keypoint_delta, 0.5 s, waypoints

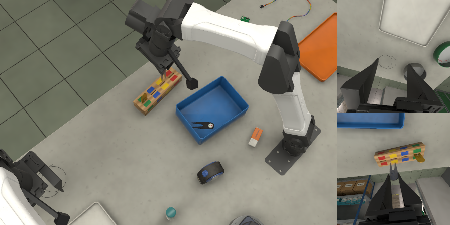R -12 798 470, -20 96 19, -68 0 -73, 21. L -288 788 102, 2 100 4, -67 4 -74, 75. Camera 922, 0 92 39, 100 0 0

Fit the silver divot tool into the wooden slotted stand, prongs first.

R497506502497500496504500503 L500500500
